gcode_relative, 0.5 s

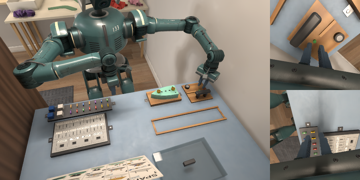R 360 -42 152, -1 -1 -100, 100 0 -1, 23. L 427 476 66, -1 -1 -100, -93 -38 1, 18. Base. Camera 893 -123 743, -63 24 -74, 35 94 0

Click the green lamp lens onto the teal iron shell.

T2 G91 G1 X0.3 Y2.5 Z-28.9 A0.1 B-0.8 C0.1 S18.4
